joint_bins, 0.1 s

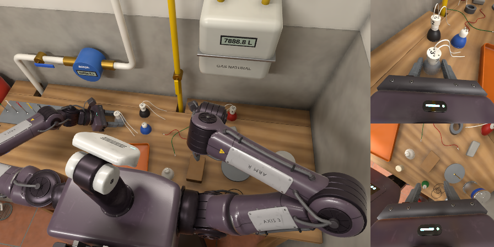R joints 2 129 54 140 -75 62 128, 272 -187 1009, 4 4 -100, 68 -73 0, 59. L joints 100 87 -117 119 -26 19 65, 477 213 797, 41 -71 -58, -87 -50 0, 48. Torso joints 550. Camera -97 -211 1756, 52 12 -85, 16 -99 -4

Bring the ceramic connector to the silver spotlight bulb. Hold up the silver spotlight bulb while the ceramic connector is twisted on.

128 128 128 128 128 128 128 136 128 127 128 127 128 129 129 158 128
